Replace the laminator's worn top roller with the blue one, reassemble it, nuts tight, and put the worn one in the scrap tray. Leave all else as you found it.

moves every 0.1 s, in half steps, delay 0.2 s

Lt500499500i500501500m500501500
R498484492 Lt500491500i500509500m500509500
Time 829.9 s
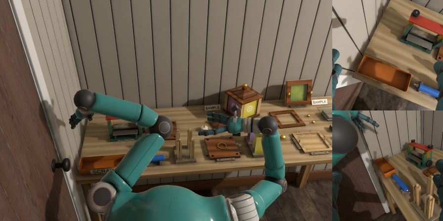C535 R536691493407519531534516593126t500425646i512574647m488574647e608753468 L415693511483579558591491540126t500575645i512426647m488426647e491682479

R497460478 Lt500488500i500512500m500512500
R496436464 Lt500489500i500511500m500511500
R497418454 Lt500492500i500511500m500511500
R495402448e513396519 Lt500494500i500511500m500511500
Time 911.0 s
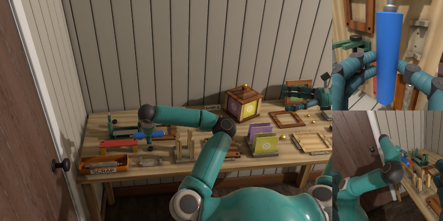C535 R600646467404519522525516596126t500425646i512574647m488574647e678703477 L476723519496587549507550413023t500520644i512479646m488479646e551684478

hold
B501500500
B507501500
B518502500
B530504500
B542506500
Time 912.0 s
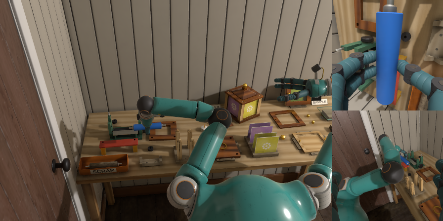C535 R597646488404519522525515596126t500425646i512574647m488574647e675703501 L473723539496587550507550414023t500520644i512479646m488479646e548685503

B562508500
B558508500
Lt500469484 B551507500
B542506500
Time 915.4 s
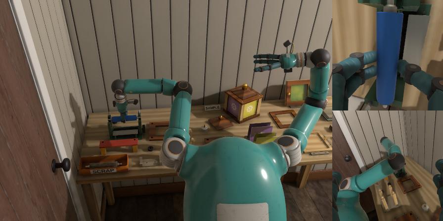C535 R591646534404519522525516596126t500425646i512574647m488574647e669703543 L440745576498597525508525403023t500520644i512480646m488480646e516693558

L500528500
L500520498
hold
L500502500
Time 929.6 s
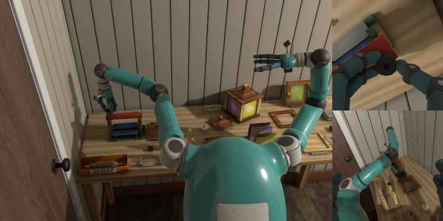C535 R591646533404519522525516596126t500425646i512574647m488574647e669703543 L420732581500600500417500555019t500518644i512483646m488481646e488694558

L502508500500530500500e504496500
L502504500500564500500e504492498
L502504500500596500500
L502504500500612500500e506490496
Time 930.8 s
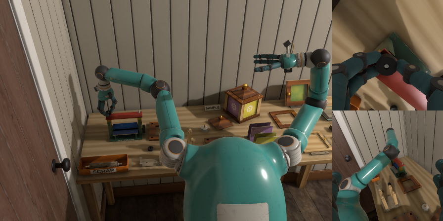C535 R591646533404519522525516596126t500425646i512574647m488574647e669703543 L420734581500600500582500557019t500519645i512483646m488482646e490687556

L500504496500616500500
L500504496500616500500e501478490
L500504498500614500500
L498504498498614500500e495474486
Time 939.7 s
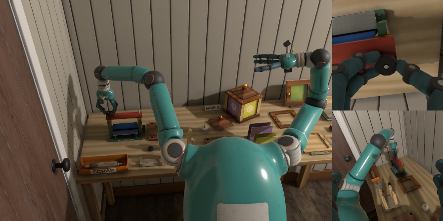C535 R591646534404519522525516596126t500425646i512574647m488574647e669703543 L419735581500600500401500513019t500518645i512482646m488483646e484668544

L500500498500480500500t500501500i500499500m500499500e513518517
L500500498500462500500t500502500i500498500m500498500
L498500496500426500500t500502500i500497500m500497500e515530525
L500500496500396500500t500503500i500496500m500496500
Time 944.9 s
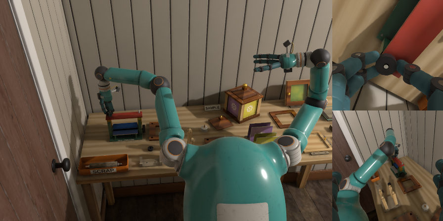C535 R591646534404519522525516596126t500425646i512574647m488574647e669703543 L420735580500600500549500413020t500519644i512481646m488482646e490680553

L498500498500618500500
L498500498500618500500e487472479
L500500498500618502500
L500500498498618500500e492488492
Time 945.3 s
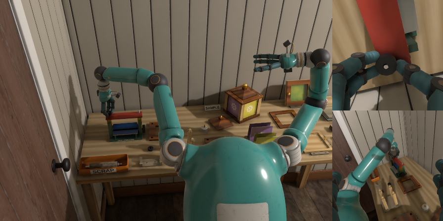C535 R591646534404519522525516596126t500425646i512574647m488574647e669703543 L420735580500600500453500412020t500519644i512481646m488482646e487673548

L500500498498616500500
L500502500500616500500
L500502498500612500500e485478479
L500500498500574500500
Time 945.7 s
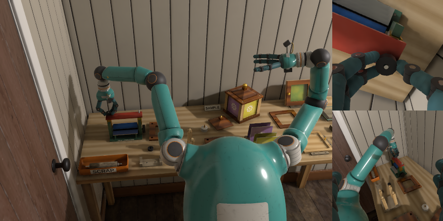C535 R591646534404519522525516596126t500425646i512574647m488574647e669703543 L419735581500600500405500469020t500519644i512481646m488483646e486671546

L500500498500528500500
hold
hold
L500500496500496500500t500491497i500508498m500507498
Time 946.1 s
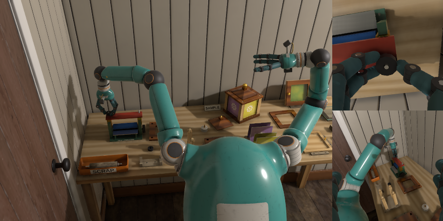C535 R591646534404519522525516596126t500425646i512574647m488574647e669703543 L420735581500600500401500513020t500519644i512482646m488483646e484668543

L500500496500492500500t500499500i500501500m500501500e508510508
L498500496498478500500t500501500i500499500m500499500e513524521
L498500496498460500500t500502500i500497500m500497500e516534529
L498502496500426500500t500503500i500496500m500497500
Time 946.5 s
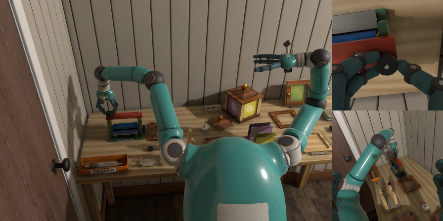C535 R591646534404519522525516596126t500425646i512574647m488574647e669703543 L420735581500600500400500506023t500521645i512481646m488482646e485670545

L500500498500396500500i500497500
L500500498500384500500t500501500e509526519
L500500498500382500500m500501499
L502500500500382498500e507526514
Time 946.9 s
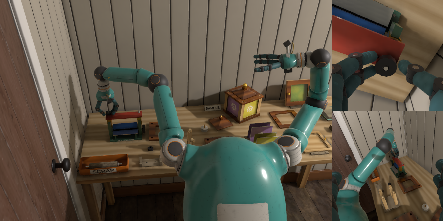C535 R591646533404519522525516596126t500425646i512574647m488574647e669703543 L420735580500600500419500442029t500524645i512477646m488478647e488676551

L502500500500382498500
L502500500500380500500e505522512
L502500500500380500500
L502500500502382500500e506512506
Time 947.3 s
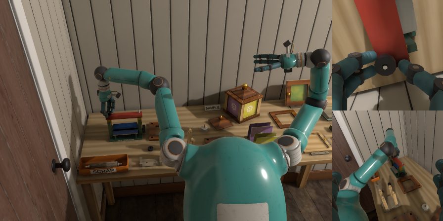C535 R591646533404519522525516596126t500425646i512574647m488574647e669703543 L420735580500600500494500400029t500524645i512477646m488478646e490682554

L502500500500382500500
L502498500500380498500m500499500e500514506
L502500502500380498500
L500500502500382500500t500501500i500499500m500498500e504518506
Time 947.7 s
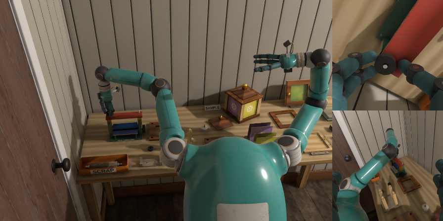C535 R591646533404519522525516596126t500425646i512574647m488574647e669703543 L420735580500600500574500433029t500524645i512477646m488478646e490686556

L500500502500382500500
L500500502502382500500
L500500502502382500500t500501500e500516506
L500500502500380498500i500499500m500499500
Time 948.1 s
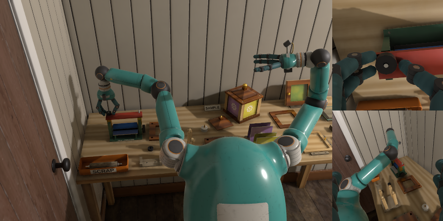C535 R591646533404519522525516596126t500425646i512574647m488574647e669703543 L420735580500600500599500515031t500524645i512476646m488476646e490690557

L500500502500380498500m500499501e494512504
L498502502500382500500
L498500502500382500500e496514504
L498500502500382500500e496500500
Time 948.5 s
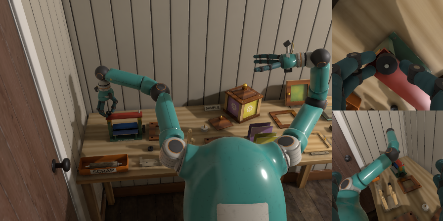C535 R591646533404519522525516596126t500425646i512574647m488574647e669703543 L420735581500600500560500580032t500525645i512476646m488475646e489692558

L498500500500380500500e500488496
L498500498502380500500
L498500498502390498500
L498500500500430498500e496504500
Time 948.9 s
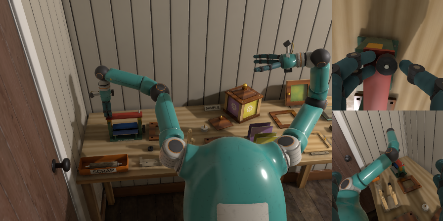C535 R591646533404519522525516596126t500425646i512574647m488574647e669703543 L420735581500600500465500594033t500525645i512475646m488475647e489693558

L498500500500474500500
hold
L500500500
hold
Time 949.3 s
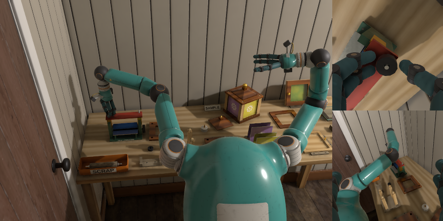C535 R591646533404519522525516596126t500425646i512574647m488574647e669703543 L420735581500600500438500579033t500525645i512475646m488475647e488694558

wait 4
L498502502500502500500t500493501i500508501m500509500
L498502502500506500500t500497500i500502500m500503500
L500500502500520500500t500486496i500511497m500512497
L500500502500538500500t500495500i500506500m500501500
L500500500500568500500t500496499i500504499m500504499
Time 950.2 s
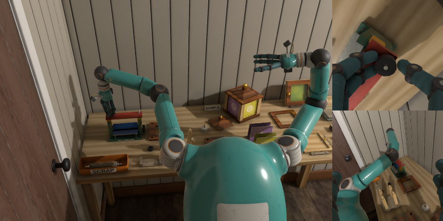C535 R591646533404519522525516596126t500425646i512574647m488574647e669703543 L419735581500600500441500581025t500521645i512479647m488479647e488694558

L502498500500596502500t500484493i500514495m500514495e506486496
L502500500500608502500t500472485i500523490m500524490
L502500498500610500500t500470483i500524489m500526488e506484494
L502498496498610500500t500469483i500525489m500526488
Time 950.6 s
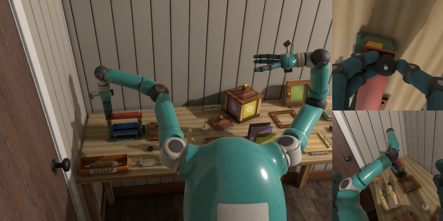C535 R591646534404519522525516596126t500425646i512574647m488574647e669703543 L420735581500600500494500600019t500518645i512481646m488481646e489692558

L500498496500612502500e502480494
L500498496500612502500
L500498496500610500500
L498498496498610500500e501478490
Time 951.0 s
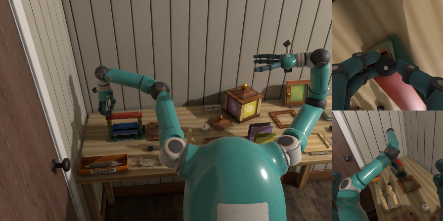C535 R591646534404519522525516596126t500425646i512574647m488574647e669703543 L420735581500600500562500579018t500517644i512483646m488482646e490689557

L498498494500610502500
L496498494500610502500
L496498494500612500500e497480490
L494498496500612500500
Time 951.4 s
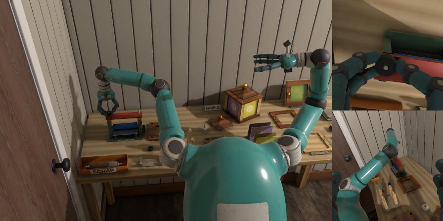C535 R591646534404519522525516596126t500425646i512574647m488574647e669703543 L420735581500600500600500508018t500517644i512483646m488483646e490685555

L494498496500610502500e495472486
L494498496500610502500
L492498498500610502500
L492498498500610502500e489476485
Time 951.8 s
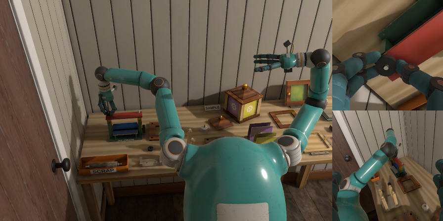C535 R591646534404519522525516596126t500425646i512574647m488574647e669703543 L420735580500600500566500425018t500517644i512483646m488483646e489680553

L492498500500612502500e487472481
L492498500500612502500e490488491
L494498502500610502500e492494496
L494498502500610502500t500471484m500524490e496502500
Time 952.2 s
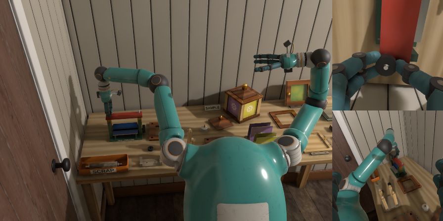C535 R591646533404519521525516596126t500425646i512574647m488574647e669703543 L420735580500600500489500401017t500517644i512482646m488483646e488676550

L496498502500612502500
L496498502500614502500e498502502
L498498502500606500500
L498500500500568500500t500472485i500525489m500522490
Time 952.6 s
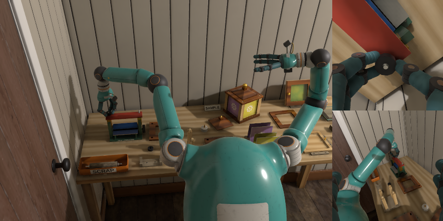C535 R591646534404519522525516596126t500425646i512574647m488574647e669703543 L419735581500600500427500432017t500517644i512482646m488484646e487675550

hold
Li500527488m500517492
Lt500474486m500516492
Lt500480491i500521493m500512495
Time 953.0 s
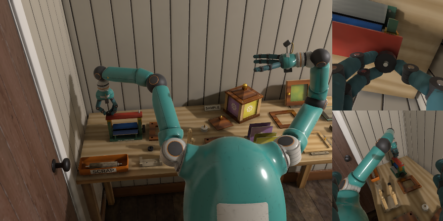C535 R591646534404519522525516596126t500425646i512574647m488574647e669703543 L419735582501600501403501476016t500517644i512480646m488487646e486675549

L500500492498498502500t500493497i500507498m500504498
L500500492498494502500t500501500i500499500m500499500
L501500490500480500500t500502500i500498500m500498500
L501500490500464500500t500503500i500497500m500498500
L500500492498446500500t500503500i500496500m500497499
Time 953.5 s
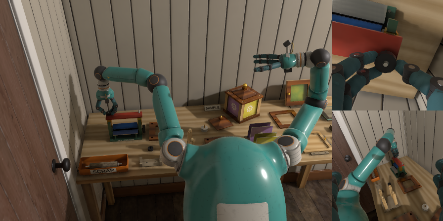C535 R591646534404519522525516596126t500425646i512574647m488574647e669703543 L419735582500600500404500473020t500519645i512478646m488485646e487675550

L502500494500434498500t500507500i500494500m500491499
L502500496500428498500t500505500m500491499e504510506
L502500498500432500500t500504501m500491500
L500500500500458500500i500501500m500497501
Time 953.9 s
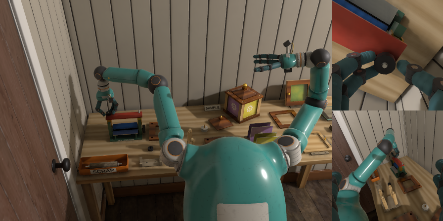C535 R591646533404519521525516596126t500425646i512574647m488574647e669703543 L419735580500600500422500437031t500524645i512473646m488478646e488678551

L500500500i500503500m500501501
hold
hold
L500500500500502500500t500496500i500504500m500504500
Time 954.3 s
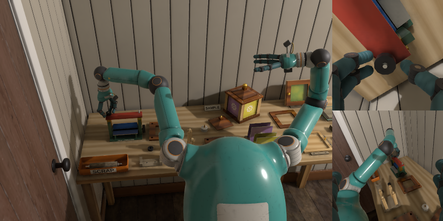C535 R591646533404519522525516596126t500425646i512574647m488574647e669703543 L419735580500600500441500419036t500527646i512474646m488474647e488679552

L500500500500504500500t500489500i500511500m500511500
L500500500500506500500t500492498i500506499m500506499
L500500500500510500500t500498500i500501500m500502500
L498500500500516500500t500493498i500506498m500505498
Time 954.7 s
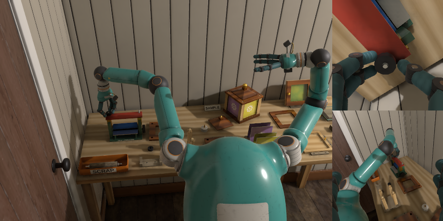C535 R591646533404519522525516596126t500425646i512574647m488574647e669703543 L419735581500600500439500421023t500520645i512479647m488481647e488679552

L500500500500524500500t500480492i500517494m500515495
L500500498500534500500t500470484i500526489m500524490
L500500500500542500500t500469482i500529487m500525489
L500500500500544500500e496488492
